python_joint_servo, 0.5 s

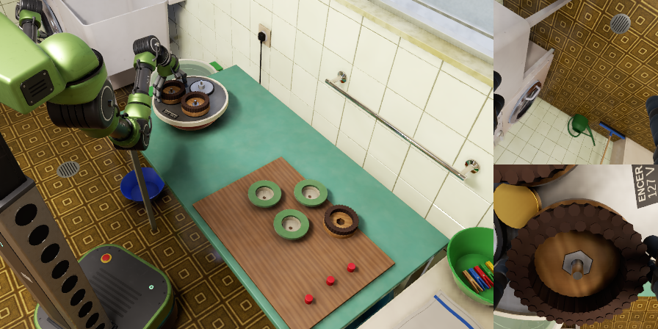R joints -29 30 85 -27 -85 -139, 630 27 937, 0 0 -100, -96 29 0, 116, tips 0 -66 146, 12 68 147, -12 67 147. L joints 41 36 77 -30 -114 -46, 532 686 953, 33 34 -88, -94 6 -33, 126, tips 0 75 145, 12 -74 147, -12 -74 147. Torso joints 614. Base. Camera -372 -949 1981, 58 36 -73, 53 -85 0
right.servo_j([-0.507, 0.527, 1.480, -0.480, -1.483, -2.428])
right.gripper.move(0.116)
right.move_thumb(0.000, -0.066, 0.146)
right.move_index(0.012, 0.068, 0.147)
right.move_middle(-0.012, 0.067, 0.147)
left.servo_j([0.714, 0.635, 1.336, -0.523, -1.985, -0.801])
left.gripper.move(0.126)
left.move_thumb(0.000, 0.075, 0.145)
left.move_index(0.012, -0.074, 0.147)
left.move_middle(-0.012, -0.074, 0.147)
torso.move(0.614)
base.move(0.000, 0.000, 0.000)

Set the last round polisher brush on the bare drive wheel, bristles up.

right.servo_j([-0.506, 0.546, 1.515, -0.478, -1.530, -2.454])
right.gripper.move(0.121)
right.move_thumb(0.000, -0.070, 0.145)
right.move_index(0.012, 0.069, 0.147)
right.move_middle(-0.012, 0.069, 0.147)
